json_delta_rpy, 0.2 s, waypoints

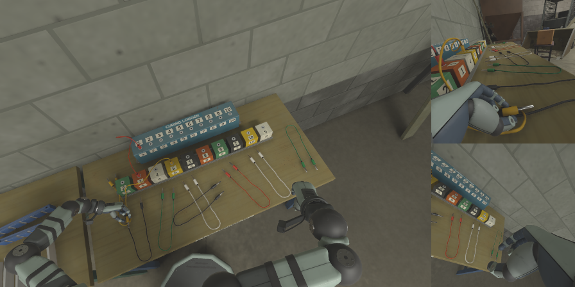R 390 -380 1234, 0 0 -100, 100 0 0, 15, tips 13 20 104, 12 59 106, 5 36 62, -8 34 55. L 382 310 814, -50 -44 -74, -65 76 -1, 9, tips 13 -24 104, 13 -55 106, 5 -37 62, -8 -34 56. Base. Camera 221 -197 1915, 46 7 -89, 4 -100 -6

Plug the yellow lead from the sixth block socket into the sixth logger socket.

{"right": {"position": {"x": 0.4, "y": -0.3, "z": -0.2}, "thumb": {"thumb_x": -0.7, "thumb_y": 0.2, "thumb_z": 0.8}, "index": {"index_x": -0.2, "index_y": 0.1, "index_z": 0.0}, "middle": {"middle_x": -0.1, "middle_y": 0.0, "middle_z": 0.1}, "ring": {"ring_x": 0.0, "ring_y": 0.0, "ring_z": 0.1}}, "left": {"position": {"x": 0.3, "y": -0.6, "z": -3.8}, "rotation": {"roll": 0.1, "pitch": 0.1, "yaw": -0.1}, "thumb": {"thumb_x": 0.1, "thumb_y": 0.2, "thumb_z": 0.0}, "index": {"index_x": 0.0, "index_y": 0.3, "index_z": -0.9}, "middle": {"middle_x": -0.1, "middle_y": 0.0, "middle_z": 0.1}, "ring": {"ring_x": 0.0, "ring_y": -0.3, "ring_z": -0.3}}}
